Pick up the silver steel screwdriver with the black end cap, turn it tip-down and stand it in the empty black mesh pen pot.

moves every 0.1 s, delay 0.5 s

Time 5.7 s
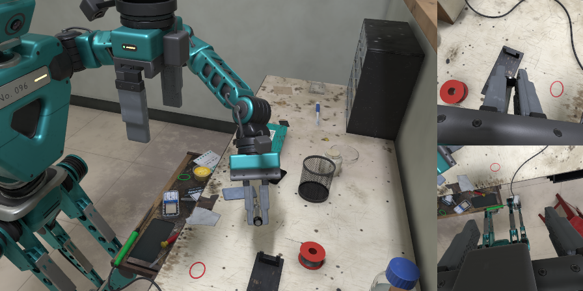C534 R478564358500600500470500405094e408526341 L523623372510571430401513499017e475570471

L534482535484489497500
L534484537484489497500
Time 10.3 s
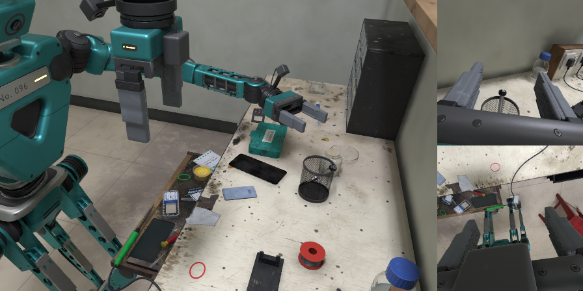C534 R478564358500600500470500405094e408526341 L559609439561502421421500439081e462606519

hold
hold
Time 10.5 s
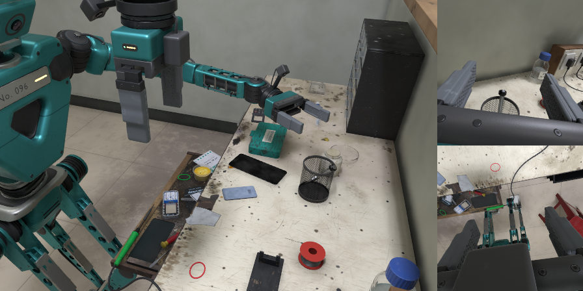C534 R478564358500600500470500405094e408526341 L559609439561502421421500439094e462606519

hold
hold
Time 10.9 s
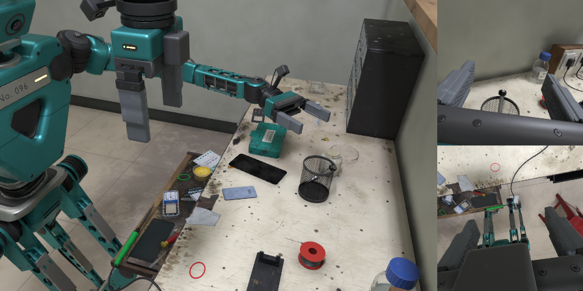C534 R478564358500600500470500405094e408526341 L559609439561502421421500439094e462606519

hold
hold
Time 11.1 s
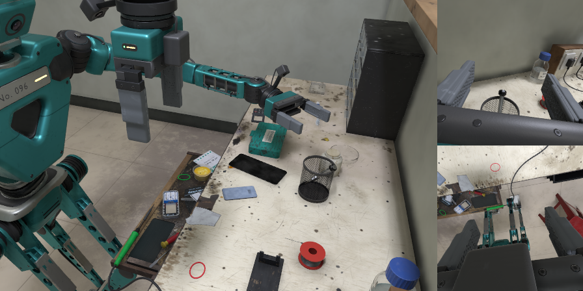C534 R478564358500600500470500405094e408526341 L559609439561502421421500439094e462606519

hold
hold
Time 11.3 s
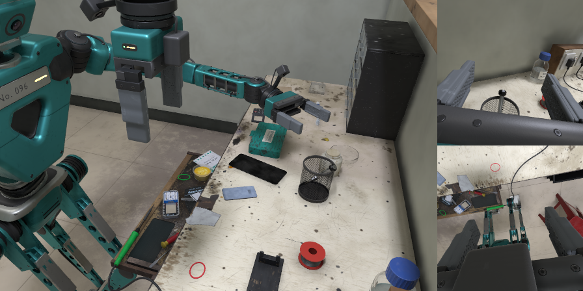C534 R478564358500600500470500405094e408526341 L559609439561502421421500439094e462606519

done
